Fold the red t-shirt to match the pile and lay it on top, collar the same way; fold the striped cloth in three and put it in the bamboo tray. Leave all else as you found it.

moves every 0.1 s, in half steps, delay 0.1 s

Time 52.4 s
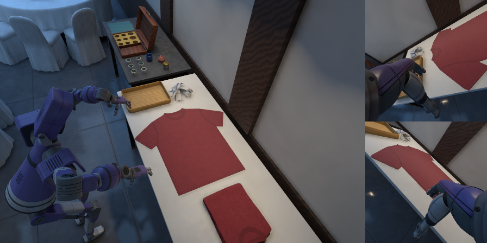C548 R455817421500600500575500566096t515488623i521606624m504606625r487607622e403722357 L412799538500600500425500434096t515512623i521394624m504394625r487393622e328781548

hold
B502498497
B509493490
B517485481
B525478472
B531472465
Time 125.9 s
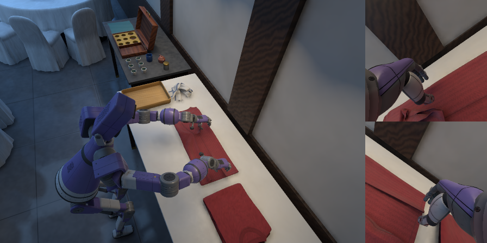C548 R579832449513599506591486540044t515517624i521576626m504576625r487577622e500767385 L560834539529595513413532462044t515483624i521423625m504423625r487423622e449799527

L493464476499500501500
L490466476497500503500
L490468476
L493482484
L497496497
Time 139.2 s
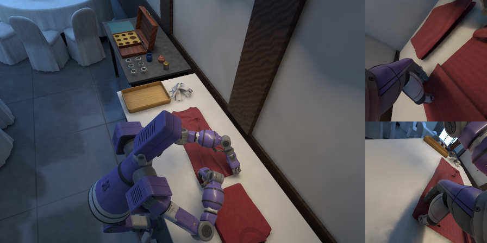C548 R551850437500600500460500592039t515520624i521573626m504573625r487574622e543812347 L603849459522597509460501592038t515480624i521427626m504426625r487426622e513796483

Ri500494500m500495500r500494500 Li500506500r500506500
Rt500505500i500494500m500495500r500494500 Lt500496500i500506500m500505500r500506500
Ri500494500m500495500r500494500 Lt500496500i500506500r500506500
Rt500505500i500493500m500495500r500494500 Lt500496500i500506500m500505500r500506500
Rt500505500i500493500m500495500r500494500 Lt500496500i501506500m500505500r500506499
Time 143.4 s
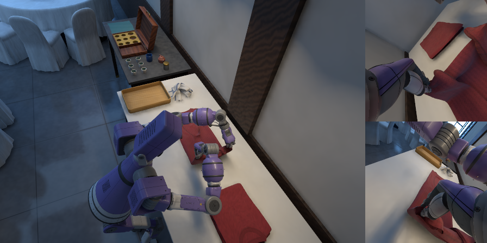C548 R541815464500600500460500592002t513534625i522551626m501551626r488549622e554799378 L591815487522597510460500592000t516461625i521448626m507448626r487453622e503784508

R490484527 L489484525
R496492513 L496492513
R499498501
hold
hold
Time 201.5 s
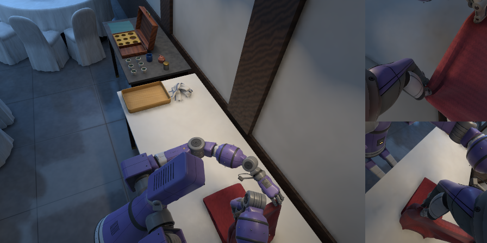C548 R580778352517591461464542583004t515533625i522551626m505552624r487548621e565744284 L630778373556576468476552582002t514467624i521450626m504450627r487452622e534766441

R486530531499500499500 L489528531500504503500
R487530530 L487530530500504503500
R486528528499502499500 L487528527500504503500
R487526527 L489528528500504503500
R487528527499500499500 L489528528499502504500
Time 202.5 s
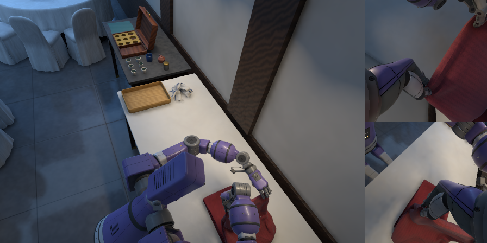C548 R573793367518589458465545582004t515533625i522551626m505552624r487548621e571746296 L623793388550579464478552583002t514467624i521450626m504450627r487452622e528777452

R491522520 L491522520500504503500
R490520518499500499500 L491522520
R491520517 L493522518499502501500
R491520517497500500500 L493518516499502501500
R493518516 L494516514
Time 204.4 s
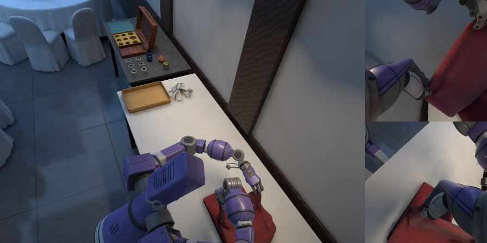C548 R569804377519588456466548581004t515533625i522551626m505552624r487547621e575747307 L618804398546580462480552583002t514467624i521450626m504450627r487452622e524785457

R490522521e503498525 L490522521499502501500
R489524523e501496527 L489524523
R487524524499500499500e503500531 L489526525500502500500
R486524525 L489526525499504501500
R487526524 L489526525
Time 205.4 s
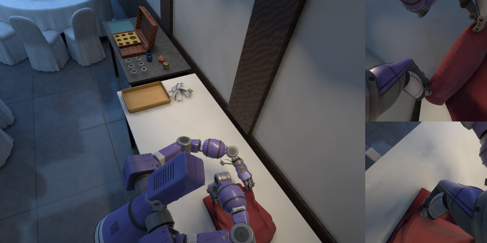C548 R562818390520586454467551579004t515533625i522551626m505552624r487547621e576750325 L612818411543580459482552583002t514467624i521450626m504450627r487452622e517793462

R486528525 L489528525
R486528525499500499500 L489528525499502501500
R487528524499500499500 L487528524497502503500
R487528524497500497500 L487528524
R489528523 L489526523499500501500
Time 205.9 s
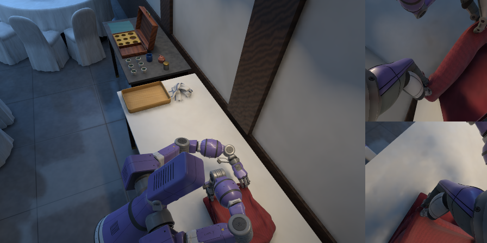C548 R558827398521584451467554578004t515533625i522551626m505552624r487547621e576754335 L608827419541580457482554582002t514467624i521450626m504450627r487452622e514797463

R490526521497500500500e494506531 L490526521499500501500
R491526520496500499500 L491526520499500501500
R490524518 L493526518499500501500
R490524516499500499500 L493524516499500501500
R493522516499500499500 L494520514
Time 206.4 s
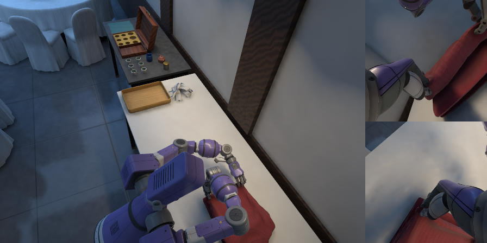C548 R556833403522583449468556576004t515533625i522551626m505552624r487547621e575757343 L606833423541580456481554582002t514467624i521450626m504450627r487452622e512801463

R494520514499500499500 L494522514499500501500
R493518513499500499500 L494518511
R496510507499500499500 L497510506
Le501496501
R500500500
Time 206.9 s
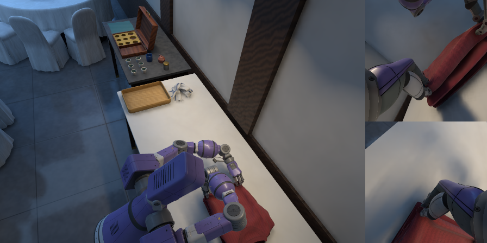C548 R555837405523582447469557576004t515533625i522551626m505552624r487547621e574759347 L605837426540580455481555581002t514467624i521450626m504450627r487452622e512802463

L500500503
hold
hold
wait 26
R500502500t506545476r501496498 L500502500t506458479
Rt504534485i498484492m499498498r500503500 Lt504469487i498516492m501507494r500495501
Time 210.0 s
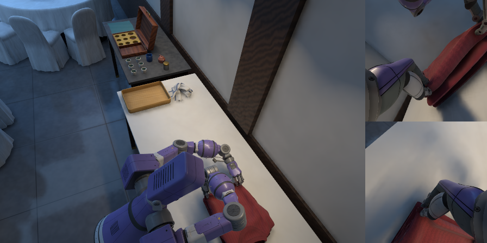C548 R555837405523582447468557576004t515533625i522551626m505552624r488547621e574759347 L604837426540580455481555581002t514467624i521450626m504450627r487452622e512802463

R499502501t501509496i499505499m499511501r500515501 L500504503499500499500t502492497i500494500m500491498r499482502
R499504501t500490499i500518501m499514501r499526502 Lt500510500i500481500m500483499r499479501
R499504501499500501500t501486500i501520499m500517501r500521500 L499504501t500514501i499480500m499481499r500479500
R501504501t501483500i500518498m500515500 Lt500517501i499481498m500483499r501490498
Rt500492500i500508499m500508500r501503499 L499504501t500508500i499492499m500492499
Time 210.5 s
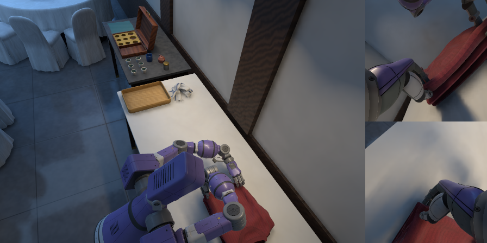C548 R555838406522582447468558575034t515522625i521571625m504571625r487572622e574760347 L604838427541579455481556581034t515478625i521429626m504429625r487428623e512802463

R500502500t500499500i500501500m500502500 Lt500501500i500499500m500498500e503510494
R499502501 L500502503
Rm500498500
R500502500 L500502500t500499500m500501500
hold
hold
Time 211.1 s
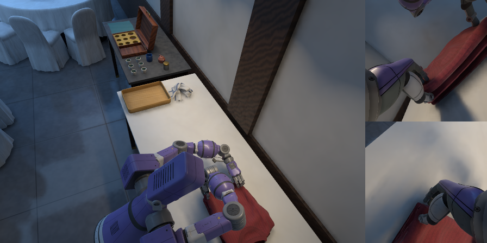C548 R554839406522582447468558575036t515521625i521572625m504572625r488573622e574760348 L604839427541580455481555581036t515479625i521428626m504428625r487428622e512803462

hold
hold
hold
hold
L501502499t501499500
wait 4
R496488513501500501500 L493482510
R490474527504500501500 L489464523501500501500
R487466532504500501500 L486454531503498503500
R486464531504500501500 L483454531504498504500
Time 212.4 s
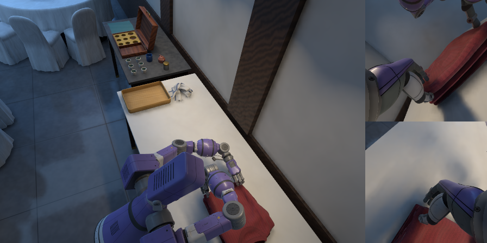C548 R553834410521583449468556576036t515521625i521572625m504572625r488573622e572759350 L602832431540581456480554582035t515478625i521428626m504428625r487428622e509800466

R490458527504500501500e489476511 L480452531507496504500
R493454518504500501500 L479452530508492509500
R494450508506502500500 L477452525510486513500
R497446500504506499500 L477450525513482516500
R499444496503506497500 L477452525513480516500
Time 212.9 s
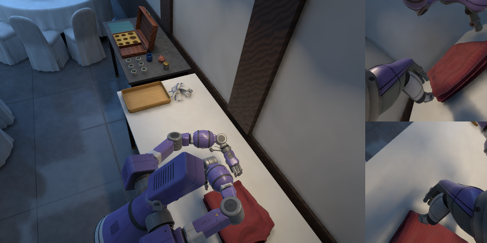C548 R551821415520585452469552580036t515521625i521572625m504572625r488573622e571752350 L596819439536588468467544583035t515478625i521428626m504428625r487428622e501791475

R497442494503506497500 L477452525513480518500
R494438491503508497500e492460483 L476454524513480518500e472446520
R493440487503506497500e490456482 L477458520511480517500
R492438483503506497500 L477458520513480516500
R493440479501506499500 L479462518514480517500
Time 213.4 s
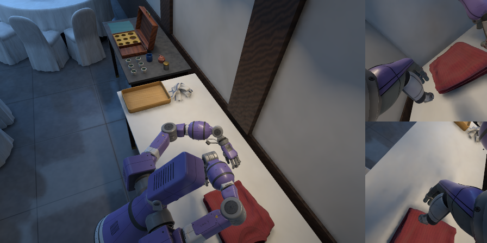C548 R549806412520586453475550583036t515521625i521572625m504572625r488573622e569742345 L590809446527595483447529580035t515478625i521428626m504428625r487428622e494778480

R494442477501506499500 L482468515511482517500
R494444475500506497500 L483472511511484517500
R493448473500506497500 L484478507511484514500
R493450470501504499500e492470466 L484480507510484513500
R494454472501504499500e493474467 L487484507508486511500
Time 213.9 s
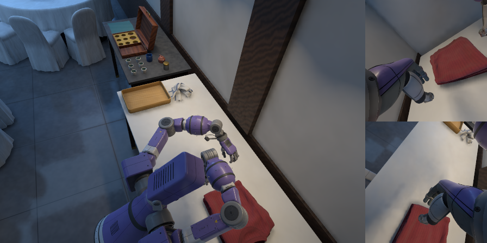C548 R547790405519586454480550585036t515521625i521572625m504572625r488573622e567734336 L585801450514599498431511571035t515478625i521428626m504428625r487428622e492769481

R496460473501504499500e499488476 L490488504507490510500
R497476483e501496484
Re501502499 L499500499501498501500
hold
hold
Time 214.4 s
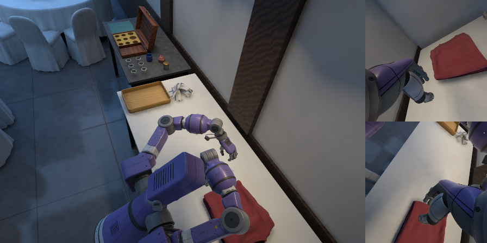C548 R547784401519587454482549585036t515521625i521572625m504572625r488573622e567733333 L582799450508600503426504567035t515478625i521428626m504428625r487428621e492767480

R517504497503508500500t500497500i500503500m500503500r500503500 L494500503500496500500
R534508492504516501500t500492500i500509500m500509500r500509500 L490502504499492501500
R542512489504520501500t500486500i500514500m500514500r500514500 L487504504499490501500
R545514489506522500500t500483500i500517500m500517500r500516500 L487504504499488501500
R548514489506524500500t500482500i500517500m500518500r500517500 L486502506500488500500
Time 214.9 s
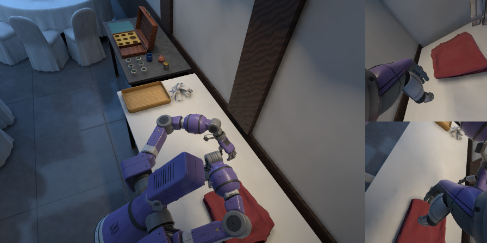C548 R554786399513588455493546588056t515512625i521583625m504582625r488583622e569735327 L580799451507600503422504562035t515478625i521428626m504428625r487428621e488767482

R552516487507524501500t500482499i500514500m500518500r500517500 L484502507500488500500
R557518489508526500500t500484498i500514499m500515500r500514500 L484504507499486501500
R559520489508528500500r500510499e509514469 L483504508499484501500
R561520487507528501500i500505499e507512470 L482504507499484501500
R565522486507530501500t500499500e507514470 L480506508499484501500
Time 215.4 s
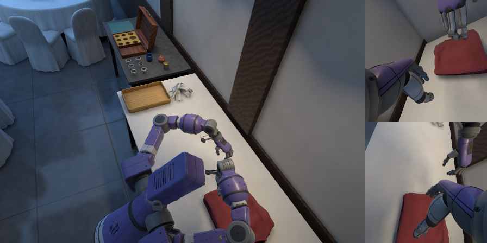C548 R570791396500592460518540590096t515488623i521605624m504606625r488606621e572740319 L575800454506600503413504549035t515478625i521428626m504428625r487428622e482767484

R567524488508530500500 L480506508499484501500
R569526488508532500500 L480506508499482501500
R571528486510532501500 L480504508499482501500
R572528488510532501500 L480506508499482501500e476496504
R574530486508534500500 L479506510500482503500e475496503
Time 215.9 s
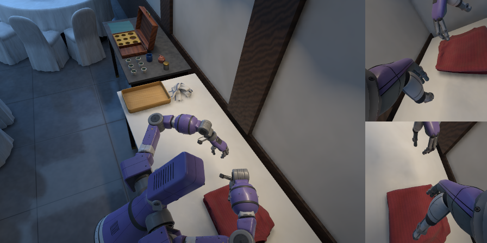C548 R589799392487594470544533584096t515488623i521606624m504606625r488607621e575746312 L570802456505600502406504534035t515478625i521428626m504428625r487428621e475767485

R575532488507534501500 L479506510500482503500e475496503
R579534489503534503500 L477506508499482501500
R583530490500534503500 L479504510499482501500
R586532490496532504500e506516528 L479506510499482501500
R591534489494532506500e507518544 L480504508499482501500
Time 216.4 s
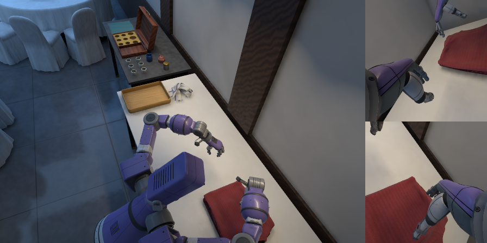C548 R611808389475594477567534566096t515488623i521606624m504606625r488607621e577752315 L563804458503600502401503517035t515478625i521428626m504428625r487428621e468767485

R589534490494530506500 L480504508499484501500
R582534492496530504500 L480506508499484501500
R569536496496528504500 L482506507499484501500
R558540499496528504500 L482506507499484501500
R541542502497524503500 L483504508500486503500
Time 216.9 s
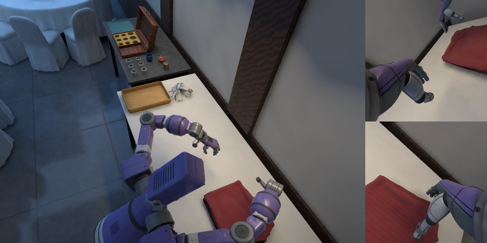C548 R630817387464592481580540545096t515488623i521606624m504606625r488607621e578761331 L559805460502600501400502503035t515478625i521428626m504428625r487428621e463768486

R525546503497518503500 L483504508500486503500
R514552506 L484504507499488501500
R508558506499502499500 L486504506499488501500
R506560503 L487502504499490501500
R504556501 L490502504499490501500
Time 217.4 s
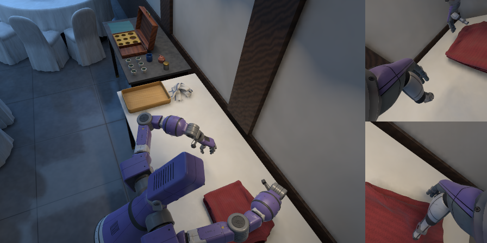C548 R636831388461591484584542535096t515488623i521606624m504606625r488607621e578771339 L554806462500600500400500490035t515478625i521428626m504428625r487428621e460768486

R503536500 L494502503
R501510501
hold
hold
L500500500
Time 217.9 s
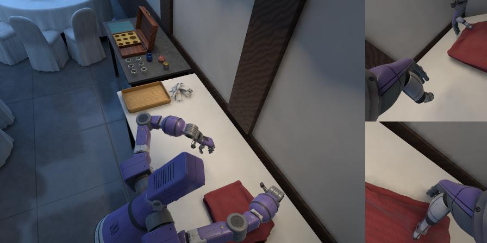C548 R636837388461591483584542535096t515488623i521606624m504606625r488607621e577774340 L553806463500600500401500487035t515478625i521428626m504428625r487428621e459769486

R496500499
R492500497e504486484
R492498494
R489498494
R489500494
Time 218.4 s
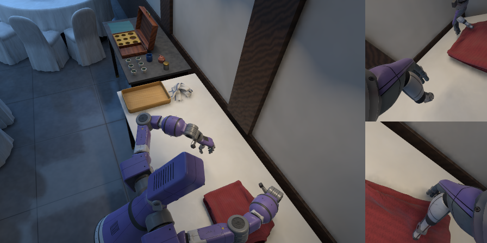C548 R634837387461591483584542535096t515488623i521606624m504606625r488607621e578771336 L553806463500600500401500487035t515478625i521428626m504428625r487428621e459769486

R490500496
R490500496
R490500496
R490500496
R490500496
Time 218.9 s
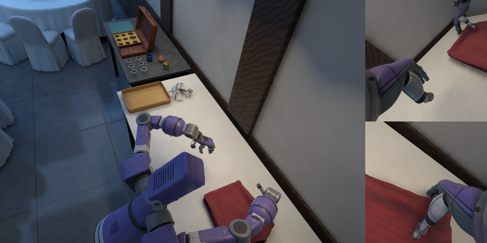C548 R631837386461591483584542535096t515488623i521606624m504606625r488607621e579770331 L553806463500600500401500487035t515478625i521428626m504428625r487428621e459769486

R489500494
R489500494
R489500494
R490500496
R489500497
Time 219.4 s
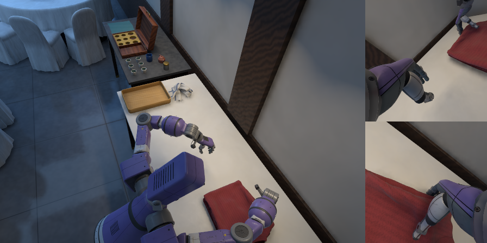C548 R628837385461591483584542535096t515488623i521606624m504606625r488607621e580768327 L553806463500600500401500487035t515478625i521428626m504428625r487428621e459769486

R490500496
R490498496
R490498496
R490500496
R489500494
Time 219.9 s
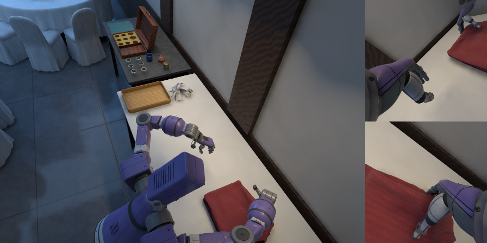C548 R625837384461591484584542535096t515488623i521606624m504606625r488607621e580767324 L553806463500600500401500487035t515478625i521428626m504428625r487428621e459769486

R489500494
R490500496
R490500496
R490502496
hold
